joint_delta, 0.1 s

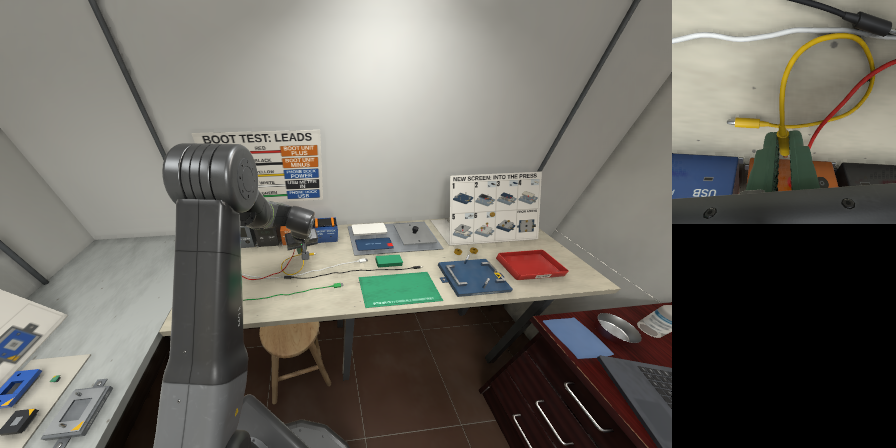R joints 61 47 78 16 35 -33, 338 -557 53, 31 -24 -92, 63 78 1, 9. Torso joints 460. Base. Camera -123 -77 666, 43 -68 -60, -85 -53 0

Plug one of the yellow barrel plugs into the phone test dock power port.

R487535448429500645491 B500500500
